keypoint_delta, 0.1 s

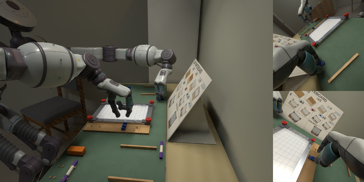R -76 366 725, 5 100 0, 98 -5 -18, 9, tips 21 37 153, 24 79 155, 9 53 89. L 130 426 1058, 0 100 0, 39 0 92, 10, tips 22 -37 153, 23 -79 155, 9 -54 93. Base. Camera 1242, -1 34 94, 100 4 0

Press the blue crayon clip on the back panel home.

R500496499493499501502500500t500501500i500500500m500500503 L500500500t500500500i500500500m500500500
